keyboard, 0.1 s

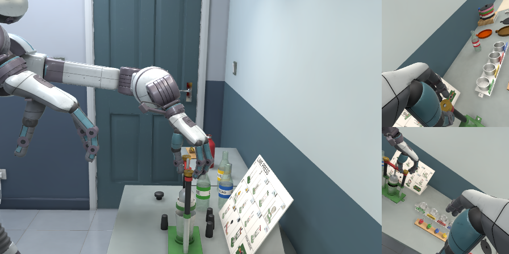R -270 257 762, 0 100 0, 100 0 6, 119, tips 21 -14 152, 30 130 154, 6 130 155. L 12 410 1080, 0 100 -1, -86 0 51, 34, tips 22 -31 153, 30 -85 155, 6 -85 154. Base. Camera 702, 1 25 97, 100 -4 0

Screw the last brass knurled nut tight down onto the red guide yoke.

L> q6 x6 thumb 0 -3 0 index 0 2 0 middle 0 4 0
